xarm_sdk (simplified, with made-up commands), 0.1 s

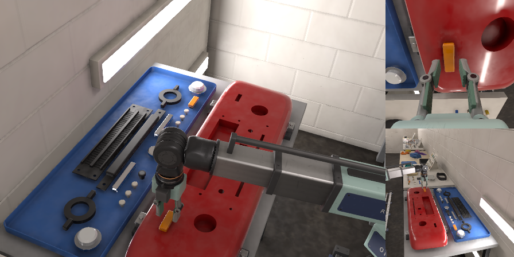R 596 -396 108, 0 0 -100, -66 75 0, 34. Base. Camera 917 268 1006, -38 -67 -64, -89 45 6
arm.set_servo_cartesian([596.2, -396.1, 108.2, -179.9, -0.2, -138.6])
arm.set_gripper_position(301)
base.move(0.0, 0.0, 0.0)

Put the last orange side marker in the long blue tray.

arm.set_servo_cartesian([596.2, -396.1, 99.7, -179.9, -0.2, -138.6])
